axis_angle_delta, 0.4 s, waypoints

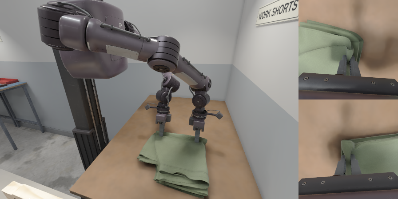R 501 10 56, -1 -14 -99, -9 -99 14, 12. L 318 26 54, -2 -23 -97, 9 97 -23, 8. Base. Camera 413 -594 538, -23 89 -40, 97 23 -4

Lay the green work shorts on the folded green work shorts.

right position: 0.0 0.1 -0.5; rotation: 0.92 0.04 -0.40 0.2; gripper: 0.8
left position: 0.0 0.1 -0.5; rotation: 0.69 0.61 -0.39 0.3; gripper: 0.6
base: 0.0 0.0 0.0
